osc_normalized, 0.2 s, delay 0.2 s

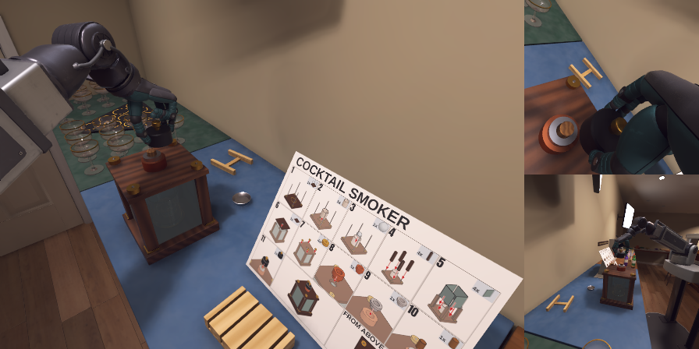R 630 195 1162, 1 -1 -100, 99 17 1, 48, tips 16 15 122, 24 78 123, 7 78 123, -8 28 65, -16 31 56. Base. Camera 293 -368 1457, 65 52 -56, 61 -79 -2

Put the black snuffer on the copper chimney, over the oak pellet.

[-0.002, 0.025, -0.084, 0.000, 0.000, 0.000, 0.29, 0.000, 0.000, 0.000, 0.000, 0.000, 0.000, 0.000, 0.000, 0.000, 0.000, 0.000, 0.000, 0.000, 0.000, 0.000, 0.000, 0.000, 0.000]
